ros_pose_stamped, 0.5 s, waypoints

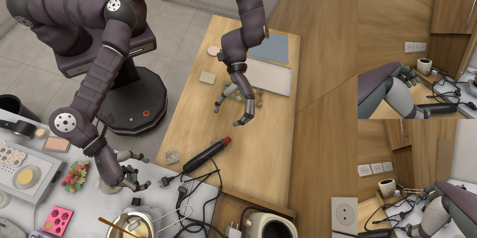R 734 -38 161, 32 61 -73, 94 -27 19, 33, tips 15 8 140, 15 76 140, 6 35 80, -9 32 70, -22 31 63. L 681 284 162, 38 -61 -69, -92 -34 -20, 65, tips 15 -2 139, 21 -82 141, 4 -82 141, -12 -83 136, -27 -86 121. Camera 829 12 705, -35 19 -92, 44 90 2
right_pose: {position: {x: 0.7337, y: -0.0379, z: 0.1610}, orientation: {x: -0.720, y: -0.587, z: -0.340, w: 0.144}}
right_gripper: {position: 0.0329}
right_thumb: {thumb_x: 0.0150, thumb_y: 0.0078, thumb_z: 0.1399}
right_index: {index_x: 0.0151, index_y: 0.0761, index_z: 0.1404}
right_middle: {middle_x: 0.0065, middle_y: 0.0352, middle_z: 0.0798}
right_ring: {ring_x: -0.0088, ring_y: 0.0321, ring_z: 0.0701}
right_little: {little_x: -0.0219, little_y: 0.0311, little_z: 0.0628}
left_pose: {position: {x: 0.6813, y: 0.2841, z: 0.1619}, orientation: {x: 0.734, y: -0.555, z: 0.365, w: 0.140}}
left_gripper: {position: 0.0654}
left_thumb: {thumb_x: 0.0147, thumb_y: -0.0018, thumb_z: 0.1395}
left_index: {index_x: 0.0210, index_y: -0.0823, index_z: 0.1409}
left_middle: {middle_x: 0.0041, middle_y: -0.0820, middle_z: 0.1407}
left_ring: {ring_x: -0.0125, ring_y: -0.0833, ring_z: 0.1360}
left_little: {little_x: -0.0274, little_y: -0.0859, little_z: 0.1207}

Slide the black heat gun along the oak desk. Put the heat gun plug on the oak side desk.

right_pose: {position: {x: 0.7662, y: -0.0150, z: 0.0806}, orientation: {x: -0.703, y: -0.685, z: -0.166, w: 0.089}}
right_gripper: {position: 0.0332}
right_thumb: {thumb_x: 0.0151, thumb_y: 0.0076, thumb_z: 0.1399}
right_index: {index_x: 0.0154, index_y: 0.0769, index_z: 0.1404}
right_middle: {middle_x: 0.0072, middle_y: 0.0352, middle_z: 0.0799}
right_ring: {ring_x: -0.0089, ring_y: 0.0319, ring_z: 0.0707}
right_little: {little_x: -0.0219, little_y: 0.0311, little_z: 0.0629}
left_pose: {position: {x: 0.7318, y: 0.2558, z: 0.0799}, orientation: {x: 0.722, y: -0.657, z: 0.202, w: 0.077}}
left_gripper: {position: 0.0658}
left_thumb: {thumb_x: 0.0147, thumb_y: -0.0015, thumb_z: 0.1394}
left_index: {index_x: 0.0209, index_y: -0.0825, index_z: 0.1409}
left_middle: {middle_x: 0.0041, middle_y: -0.0821, middle_z: 0.1408}
left_ring: {ring_x: -0.0125, ring_y: -0.0831, ring_z: 0.1359}
left_little: {little_x: -0.0275, little_y: -0.0857, little_z: 0.1207}
